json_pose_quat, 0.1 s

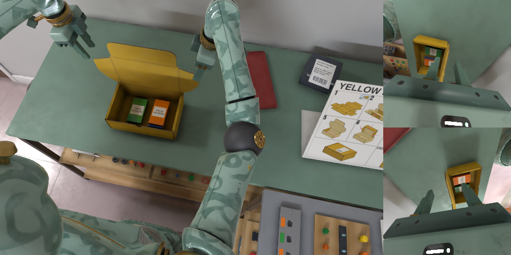R 625 -160 245, 0 23 -97, -100 1 0, 67. L 619 189 248, 1 -22 -98, 100 1 1, 35. Base. Camera 141 -232 903, 40 8 -92, 20 -98 0
{"right": {"position": [0.625, -0.160, 0.245], "rotation": [0.082, -0.700, 0.704, 0.083], "gripper": 0.067}, "left": {"position": [0.619, 0.189, 0.248], "rotation": [0.082, 0.700, 0.705, -0.073], "gripper": 0.035}, "base": [0.000, 0.000, 0.000]}

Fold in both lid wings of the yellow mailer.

{"right": {"position": [0.626, -0.156, 0.224], "rotation": [0.081, -0.700, 0.704, 0.085], "gripper": 0.035}, "left": {"position": [0.619, 0.185, 0.226], "rotation": [0.081, 0.700, 0.706, -0.074]}}
